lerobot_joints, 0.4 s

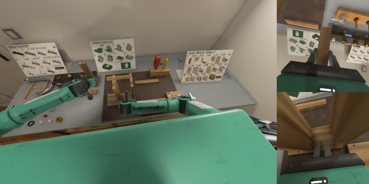R joints 36 15 -85 105 -4 -90 -94, 481 36 80, 67 0 -75, -1 -100 -1, 10. L joints 47 58 -71 121 9 -64 75, 609 267 231, 81 1 -58, 0 100 1, 39. Torso joints 846. Base. Head -9 58. Camera 123 -8 762, 52 -8 -85, -15 -99 0
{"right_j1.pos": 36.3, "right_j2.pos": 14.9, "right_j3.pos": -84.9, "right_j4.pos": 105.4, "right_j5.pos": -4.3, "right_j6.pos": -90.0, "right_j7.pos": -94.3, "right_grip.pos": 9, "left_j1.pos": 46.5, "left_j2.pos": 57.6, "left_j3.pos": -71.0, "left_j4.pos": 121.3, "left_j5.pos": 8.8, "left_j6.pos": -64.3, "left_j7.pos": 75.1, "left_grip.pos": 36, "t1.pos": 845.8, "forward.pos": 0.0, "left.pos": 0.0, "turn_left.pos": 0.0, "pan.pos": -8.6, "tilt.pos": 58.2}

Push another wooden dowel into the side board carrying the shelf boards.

{"right_j1.pos": 36.2, "right_j2.pos": 14.9, "right_j3.pos": -85.1, "right_j4.pos": 105.0, "right_j5.pos": -4.4, "right_j6.pos": -89.7, "right_j7.pos": -94.2, "right_grip.pos": 0, "left_j1.pos": 46.5, "left_j2.pos": 57.6, "left_j3.pos": -71.0, "left_j4.pos": 121.3, "left_j5.pos": 8.7, "left_j6.pos": -64.3, "left_j7.pos": 75.1, "left_grip.pos": 27, "t1.pos": 845.8, "forward.pos": 0.0, "left.pos": 0.0, "turn_left.pos": 0.0, "pan.pos": -8.6, "tilt.pos": 58.2}
